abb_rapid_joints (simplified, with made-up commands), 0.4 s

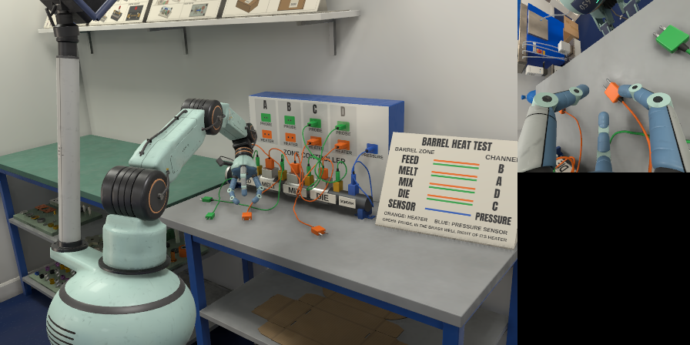R joints -22 59 51 -18 109 -16, 455 129 865, -57 -50 -65, 50 43 -76, 50, tips 0 -33 147, 28 17 147, -28 16 147. Torso joints 215. Base. Camera -675 -977 1443, 70 65 -30, 66 -75 -7
MoveAbsJ [-22.0,58.8,50.6,-18.3,108.6,-15.8], v10, fine, tool0;
g_MoveTo 49.7;
Set_thumb [0.0,-33.1,146.9];
Set_index [28.1,16.8,146.8];
Set_middle [-28.5,16.3,146.8];
Set_torso [214.5];
Set_base [0.0,0.0,0.0];

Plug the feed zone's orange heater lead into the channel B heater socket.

MoveAbsJ [-21.8,60.0,49.6,-18.4,109.2,-16.3], v20, fine, tool0;
Set_index [28.6,17.1,146.9];
Set_middle [-28.3,16.3,146.8];
